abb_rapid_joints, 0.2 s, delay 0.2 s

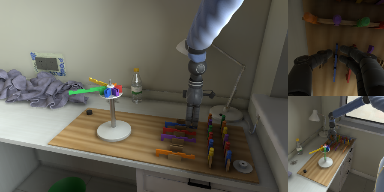R joints 89 55 -123 76 -57 7 -67, 777 -617 59, 0 0 -100, -100 0 0, 17, tips 0 -20 176, 15 19 178, -15 19 178. Torso joints 851. Base. Camera -56 -614 558, 88 24 -41, 25 -97 -1
MoveAbsJ [89.1,55.4,-123.2,76.1,-56.6,6.8,-66.9], vmax, fine, tool0;
g_MoveTo 17.0;
Set_thumb [0.0,-20.4,176.0];
Set_index [15.2,19.2,177.7];
Set_middle [-15.2,19.1,177.9];
Set_torso [850.6];
Set_base [0.0,0.0,0.0];

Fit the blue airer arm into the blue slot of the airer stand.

MoveAbsJ [87.2,54.7,-123.0,74.9,-55.1,6.6,-67.0], vmax, fine, tool0;
g_MoveTo 16.6;
Set_thumb [0.0,-19.9,176.0];
Set_index [15.2,19.5,177.6];
Set_middle [-15.2,18.3,177.8];
